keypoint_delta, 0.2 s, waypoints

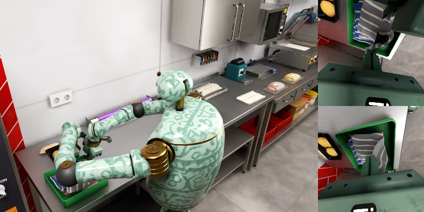R -345 934 1091, -29 95 7, 65 25 -71, 4. L -432 894 1028, -23 97 12, 66 24 -71, 2. Base. Camera 1105, 1 48 88, 100 -3 0

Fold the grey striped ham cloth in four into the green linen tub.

R492507511495498502501500496 L489508513496498504502500497 B500500500
